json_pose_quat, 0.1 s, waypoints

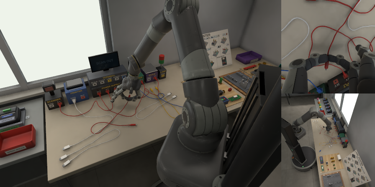R 523 -281 61, 20 10 -97, 90 36 22, 0, tips 0 -12 158, 30 94 176, 0 7 160, -30 95 176. Base. Camera 54 460 816, 35 -69 -63, -90 -44 -2
{"arm": {"position": [0.523, -0.281, 0.061], "rotation": [0.055, 0.555, 0.824, 0.098], "gripper": 0.000, "thumb": [0.000, -0.012, 0.158], "index": [0.030, 0.094, 0.176], "middle": [0.000, 0.007, 0.160], "ring": [-0.030, 0.095, 0.176]}, "base": [0.000, 0.000, 0.000]}

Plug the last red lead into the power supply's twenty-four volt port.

{"arm": {"position": [0.561, -0.349, 0.054], "rotation": [0.047, 0.373, 0.919, 0.119], "thumb": [0.000, -0.007, 0.155], "index": [0.030, 0.095, 0.176], "middle": [0.000, -0.001, 0.155]}}
